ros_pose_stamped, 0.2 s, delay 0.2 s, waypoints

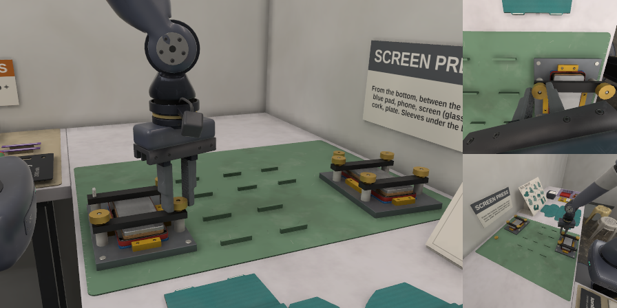R 380 -83 63, 0 0 -100, -96 -29 0, 25. Base. Camera 236 -635 320, 37 88 -31, 92 -38 1
pose: {position: {x: 0.3804, y: -0.0827, z: 0.0627}, orientation: {x: 0.802, y: -0.597, z: 0.001, w: 0.000}}
gripper: {position: 0.0255}
base: {forward: 0.0000, left: 0.0000, turn_left: 0.000}

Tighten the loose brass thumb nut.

pose: {position: {x: 0.3811, y: -0.0827, z: 0.0633}, orientation: {x: 0.437, y: -0.899, z: 0.001, w: 0.001}}
gripper: {position: 0.0225}
base: {forward: 0.0000, left: 0.0000, turn_left: -0.001}
